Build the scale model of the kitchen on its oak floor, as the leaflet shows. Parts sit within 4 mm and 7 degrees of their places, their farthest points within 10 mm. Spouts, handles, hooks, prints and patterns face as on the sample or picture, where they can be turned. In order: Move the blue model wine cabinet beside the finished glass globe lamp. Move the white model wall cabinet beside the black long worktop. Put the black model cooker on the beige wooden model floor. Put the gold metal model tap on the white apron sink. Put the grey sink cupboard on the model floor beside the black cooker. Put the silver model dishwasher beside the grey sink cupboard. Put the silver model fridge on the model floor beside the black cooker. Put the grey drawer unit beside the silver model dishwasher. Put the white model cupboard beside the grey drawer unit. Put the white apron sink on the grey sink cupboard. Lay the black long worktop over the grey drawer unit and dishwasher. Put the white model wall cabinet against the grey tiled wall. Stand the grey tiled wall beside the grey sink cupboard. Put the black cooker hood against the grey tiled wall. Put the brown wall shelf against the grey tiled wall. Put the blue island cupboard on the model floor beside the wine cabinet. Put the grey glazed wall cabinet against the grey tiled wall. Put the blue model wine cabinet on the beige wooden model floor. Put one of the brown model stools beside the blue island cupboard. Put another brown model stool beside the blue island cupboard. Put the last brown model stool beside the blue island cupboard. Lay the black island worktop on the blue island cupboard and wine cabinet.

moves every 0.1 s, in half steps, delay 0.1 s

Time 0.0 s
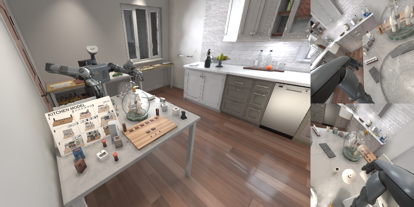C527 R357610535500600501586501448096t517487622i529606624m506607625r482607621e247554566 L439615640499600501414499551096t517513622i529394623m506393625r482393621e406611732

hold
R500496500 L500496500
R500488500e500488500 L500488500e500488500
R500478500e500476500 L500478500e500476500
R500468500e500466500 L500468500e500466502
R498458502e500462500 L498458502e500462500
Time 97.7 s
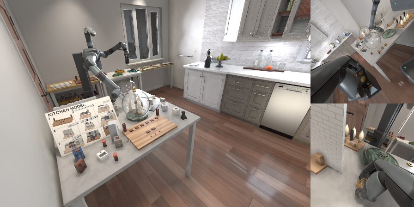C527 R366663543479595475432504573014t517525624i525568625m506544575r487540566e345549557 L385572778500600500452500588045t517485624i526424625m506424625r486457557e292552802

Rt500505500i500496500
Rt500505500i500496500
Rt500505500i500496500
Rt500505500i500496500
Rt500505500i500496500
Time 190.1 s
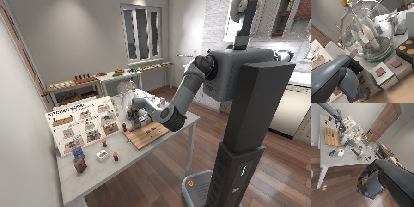C527 R636581553500600500402500518001t517534623i525560624m506545564r486543556e718542485 L453644462499600499563499422044t516488624i526427625m506427624r487458556e513580367

hold
hold
hold
L504500498500498500500
L506502500
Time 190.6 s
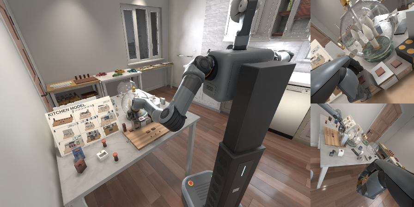C527 R636581553500600500402500518001t517534623i525560624m506545564r486543556e718542485 L453644462499600499563500422044t516488624i526427625m506427624r487458556e513580368

L506504500
L506502502
L504504500
L500508500
L500514500
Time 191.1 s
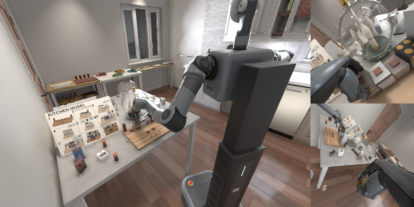C527 R636581553500600500402500518001t517534623i525560624m506545564r486543556e718542485 L454645462499600499564499423044t516488624i526427625m506427624r487458556e514581367

L500518500
L500518500
L500512500
L500506500
L500506498
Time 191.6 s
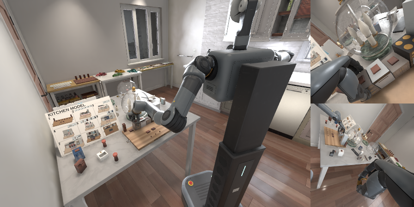C527 R636581553500600500402500518001t517534623i525560624m506545564r486543556e718542485 L454649462499600499563500423044t517488624i526427625m506427624r487458556e515583369

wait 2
Lt502483498i499509498m500508498r500499500
Lt501494500i500503500m500503500r500499500
Lt500501500i500499500m500499500r500501500
Lt500501500i500499500m500499500r500501500
Lt500501500i500498500m500498500
Lt500502500i500498500m500498500
L500502500t500505500i501493500m500492500r500500502
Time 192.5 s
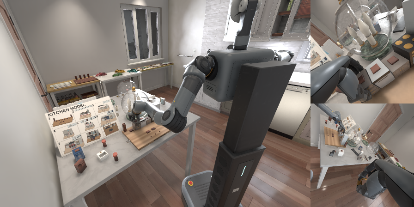C527 R636581553500600500402500518001t517534623i525560624m506545564r486543556e718542485 L454650462499600499563500423049t517491624i526425625m506425624r487458556e515583369

Lt500509500i501486500m500487500r500501505
Lt500506500m500488500r500501507
Lt500501500r500501506
L500496500t500498500r500501505
L500474500
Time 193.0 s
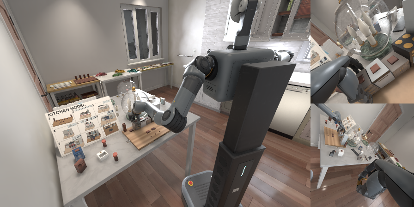C527 R636581553500600500402500518001t517534623i525560624m506545564r486543556e718542485 L454650462499600499563499423070t517498624i527411625m506412624r487459563e515583369

L502448500r500500502
L502426502
L500412504e481464483
L499402512e473462490
L497398520500500500500e468464498
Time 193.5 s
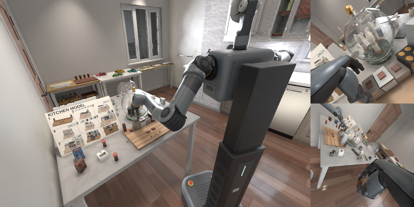C527 R636581553500600500402500518001t517534623i525560624m506545564r486543556e718542485 L454635462499600499564500423069t517496624i527411625m506411624r487460566e512577365

L496398528
L494402534
L493404545
L493406551500502500500
L494410559
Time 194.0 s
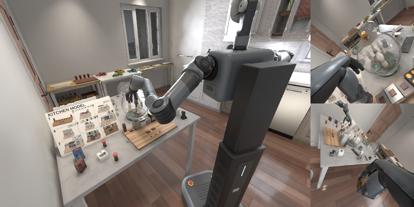C527 R636581553500600500402500518001t517534623i525560624m506545564r486543556e718542485 L452607471499600499564500423069t517496624i527411625m506411624r487460566e502569369

L492416565
L492422571e444458562
L493428577500502500500
L495434582
R500500500 L500438588502502500500
